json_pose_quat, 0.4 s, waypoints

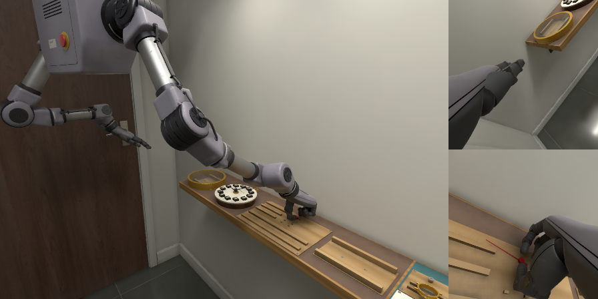R 340 -608 1, 7 0 -100, 88 -48 6, 7, tips 15 31 108, 22 62 109, 5 43 74, -11 40 66, -27 38 59. L 241 239 108, 0 0 -100, -82 57 0, 29, tips 56 -104 75, 30 -143 96, 5 -153 102, -20 -145 97, -44 -123 85. Base. Camera -420 -855 466, 77 57 -28, 60 -80 0
{"right": {"position": [0.340, -0.608, 0.001], "rotation": [0.018, 0.859, 0.511, 0.031], "gripper": 0.007, "thumb": [0.015, 0.031, 0.108], "index": [0.022, 0.062, 0.109], "middle": [0.005, 0.043, 0.074], "ring": [-0.011, 0.040, 0.066], "little": [-0.027, 0.038, 0.059]}, "left": {"position": [0.241, 0.239, 0.108], "rotation": [0.002, -0.465, 0.885, -0.002], "gripper": 0.029, "thumb": [0.056, -0.104, 0.075], "index": [0.030, -0.143, 0.096], "middle": [0.005, -0.153, 0.102], "ring": [-0.020, -0.145, 0.097], "little": [-0.044, -0.123, 0.085]}, "base": [0.000, 0.000, 0.000]}

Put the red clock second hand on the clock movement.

{"right": {"position": [0.340, -0.608, 0.000], "gripper": 0.000, "thumb": [0.015, 0.038, 0.108], "index": [0.022, 0.057, 0.109]}, "left": {"thumb": [0.055, -0.104, 0.075], "index": [0.030, -0.143, 0.097], "middle": [0.005, -0.153, 0.103]}}
